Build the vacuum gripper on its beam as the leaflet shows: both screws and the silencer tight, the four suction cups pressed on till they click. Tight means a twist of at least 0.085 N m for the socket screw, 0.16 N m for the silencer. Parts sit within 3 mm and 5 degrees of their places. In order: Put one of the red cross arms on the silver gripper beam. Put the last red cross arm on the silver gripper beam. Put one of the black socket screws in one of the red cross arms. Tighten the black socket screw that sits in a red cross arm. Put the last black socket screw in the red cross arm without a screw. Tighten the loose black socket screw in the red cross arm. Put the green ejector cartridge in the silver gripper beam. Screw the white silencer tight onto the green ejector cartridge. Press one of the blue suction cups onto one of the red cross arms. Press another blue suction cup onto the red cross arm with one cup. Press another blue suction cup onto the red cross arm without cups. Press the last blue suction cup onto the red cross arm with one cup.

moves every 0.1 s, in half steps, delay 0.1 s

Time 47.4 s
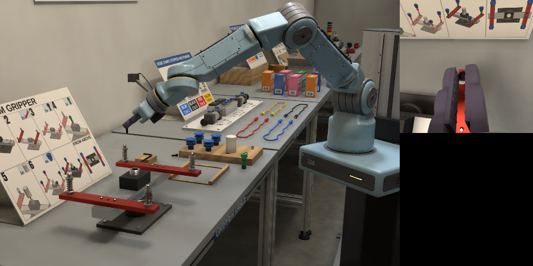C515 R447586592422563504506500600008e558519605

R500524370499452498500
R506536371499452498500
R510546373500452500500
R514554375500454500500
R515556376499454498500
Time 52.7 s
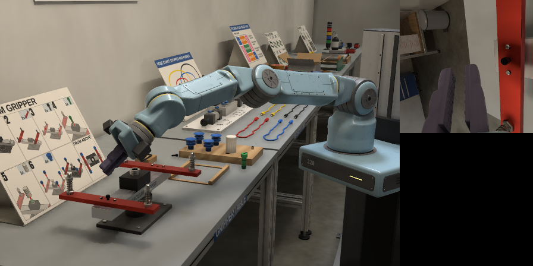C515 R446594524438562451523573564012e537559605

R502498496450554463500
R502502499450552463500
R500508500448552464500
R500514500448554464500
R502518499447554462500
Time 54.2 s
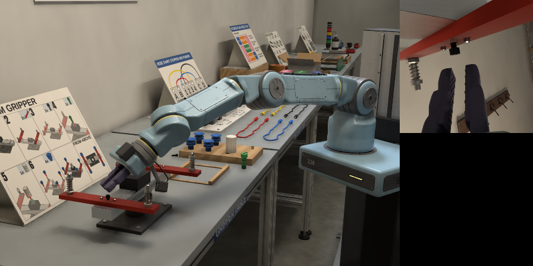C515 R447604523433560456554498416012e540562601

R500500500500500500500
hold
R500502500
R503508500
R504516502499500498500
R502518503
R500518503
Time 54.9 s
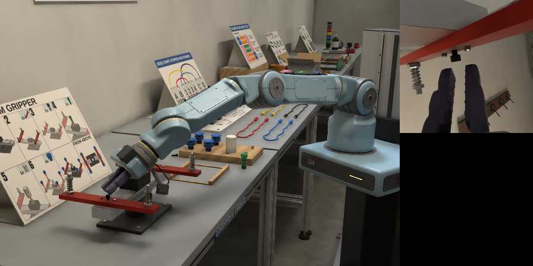C515 R447606523433560456554497416012e540561601

R500510500
R502504499
hold
hold
R504500502
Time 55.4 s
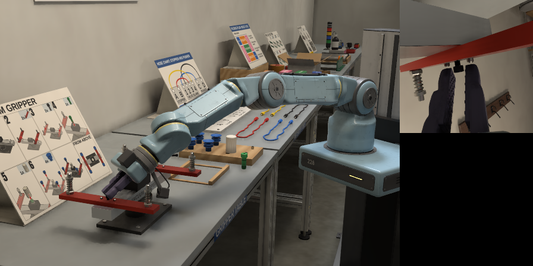C515 R447608524434560456554497416012e540562601

R508502507503498500500
R503502510509492506500
R494502509514488509500
R486496498501498502500
R480492487487512492500
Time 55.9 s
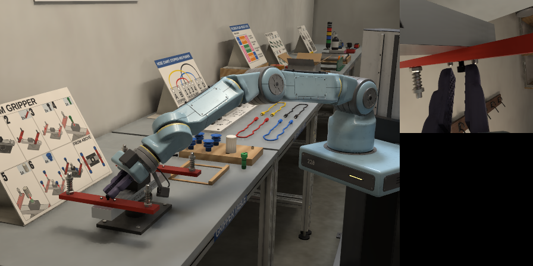C515 R448608525434560456558505419012e540559602

R490496483
R508502484
R518504494495504496500
R520504510486512491500
R518504517494506495500
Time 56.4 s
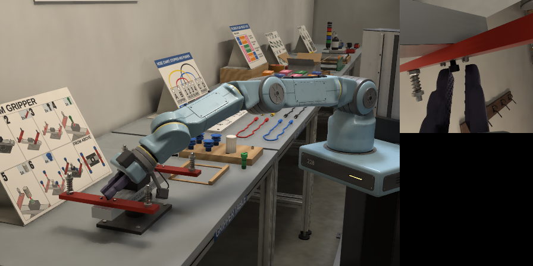C515 R447608523433560456552495414014e540565600

R502504516517484510500
R486502508522480513500
R478496494503498500500
R484494485490510493500
R497502482495506496500
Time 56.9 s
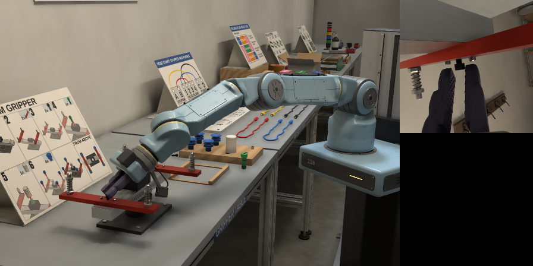C515 R446608523434561456555499417012e540563601

R514504485497502500500
R518504501491508494500
R521504514484512489500
R512506516503498500500
R495504514525478516500
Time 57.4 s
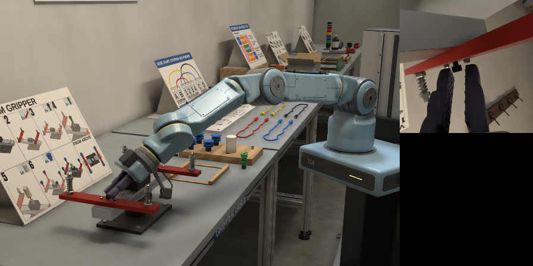C515 R449608524433560456551494414012e541558601

R482498503516484511500
R478494491494506495500
R487496482
R506502481
R517502490495504496500
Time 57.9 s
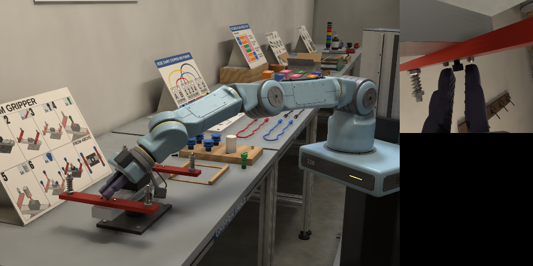C515 R446608522434560456554498416013e540567600

R520502507487510492500
R519502516490508493500
R505504516512490506500
R487502510524478515500
R480498497506492505500
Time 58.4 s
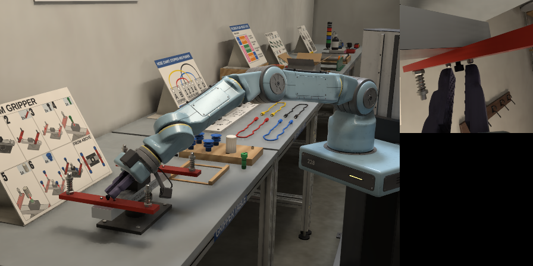C515 R448608525434560456557503418012e540559602

R483494488490510493500
R494500482494508495500
R511504484499502498500
R520502497492506496500
R521502512484512489500
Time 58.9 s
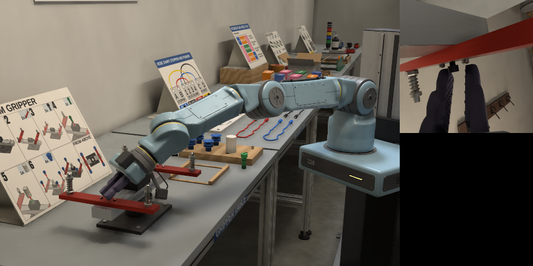C515 R447608523433560456552496415015e540564600

R512502516499500498500e496452518
R495504514522480513500e490492520
R484500505
R483496490495504496500
R488498484488510494500
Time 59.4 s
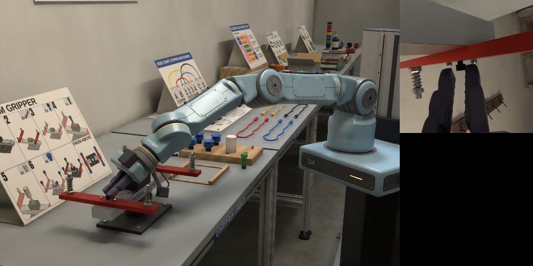C515 R447608524434561456557502418012e539561602

R504504482497502500500
R516502488496504498500
R521502504488512491500
R521502514488510491500
R506500515509490506500
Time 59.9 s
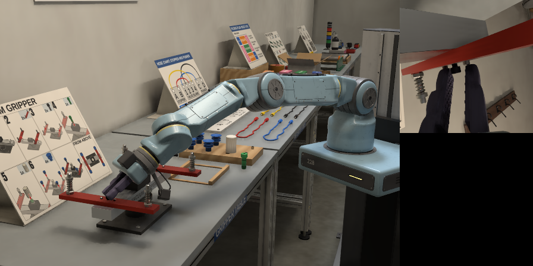C515 R448608523433560457550493413014e540563601

R489500508525476516500
R479498498509490506500
R484496489490510493500
R495500494
R509502498
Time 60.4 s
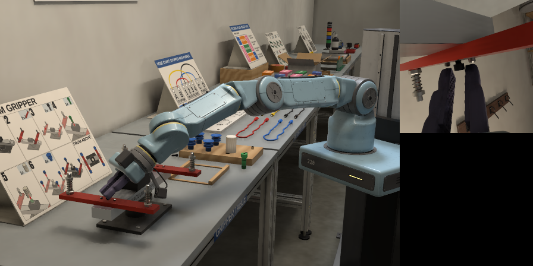C515 R446608523433560456553498416012e539566601

R508502501
hold
hold
hold
R507500502500502500500
